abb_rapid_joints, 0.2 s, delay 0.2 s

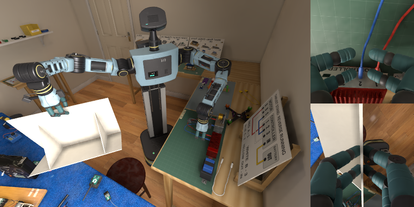R joints 150 63 -141 62 -74 116 -10, 405 -550 391, -17 0 -99, -99 0 17, 0, tips 19 -6 130, 19 6 130, -19 6 130, -19 -6 130. L joints 87 31 -111 87 86 -67 15, 505 141 41, 3 3 -100, -74 67 0, 17, tips 19 16 109, 19 -17 109, -19 -16 109, -19 16 109. Torso joints 719. Base. Camera 1009 -254 800, -76 18 -62, 29 96 -8
T_ROB_R: MoveAbsJ [150.4,63.2,-140.9,62.5,-73.9,115.6,-10.1], vmax, fine, tool0;
T_ROB_R: g_MoveTo 0.0;
T_ROB_R: Set_thumb [18.6,-6.1,130.0];
T_ROB_R: Set_index [18.6,5.8,129.9];
T_ROB_R: Set_middle [-18.6,5.8,129.8];
T_ROB_R: Set_ring [-18.6,-5.9,129.8];
T_ROB_L: MoveAbsJ [86.8,30.9,-111.4,86.6,86.0,-67.1,15.4], vmax, fine, tool0;
T_ROB_L: g_MoveTo 16.8;
T_ROB_L: Set_thumb [18.6,16.4,108.8];
T_ROB_L: Set_index [18.6,-16.6,109.0];
T_ROB_L: Set_middle [-18.6,-16.3,108.9];
T_ROB_L: Set_ring [-18.6,16.1,108.8];
Set_torso [719.4];
Set_base [0.0,0.0,0.0];

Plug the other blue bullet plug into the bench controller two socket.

T_ROB_R: MoveAbsJ [150.6,62.9,-140.8,62.2,-73.9,115.9,-10.2], vmax, fine, tool0;
T_ROB_R: Set_thumb [18.6,20.4,113.7];
T_ROB_R: Set_index [18.6,-33.7,91.0];
T_ROB_R: Set_middle [-18.6,-34.7,87.1];
T_ROB_R: Set_ring [-18.6,33.6,92.1];
T_ROB_L: MoveAbsJ [98.4,40.3,-110.7,100.7,88.7,-76.8,33.9], vmax, fine, tool0;
T_ROB_L: Set_thumb [18.6,17.1,108.9];
T_ROB_L: Set_index [18.6,-16.7,108.9];
T_ROB_L: Set_middle [-18.6,-17.0,109.1];
T_ROB_L: Set_ring [-18.6,16.5,109.4];
Set_torso [717.6];
Set_base [-0.1,0.0,0.0];
